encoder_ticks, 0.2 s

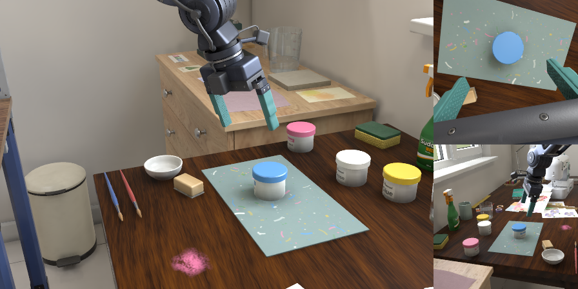R joints -97 45 -33 91 39 37 109, 356 748 163, 7 29 -95, 88 43 20, 110. Camera 1132 435 486, -87 28 -40, 32 95 -3
939,2560,1671,3081,2497,2472,3294,110

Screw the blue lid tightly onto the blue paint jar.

939,2556,1672,3086,2498,2468,3292,110
